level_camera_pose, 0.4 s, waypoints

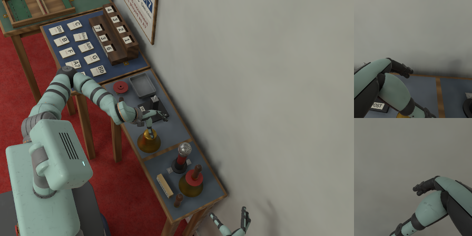R 283 1048 306, -15 31 94, 98 -6 17, 81, tips 13 -10 103, 18 89 104, 3 90 105. L 86 1300 723, 55 77 -34, -53 0 -85, 81, tips 13 10 103, 17 -88 105, 3 -88 105. Base. Camera 1416, 11 85 51, 99 -12 0
R571762326485531594598494517081t500500500i500500500m500500500 L521825431555577466447500415081t500500500i500500500m500500500 B500500500

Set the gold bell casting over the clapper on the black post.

L519825432552577463442500419081t500499501i499499500m500499500
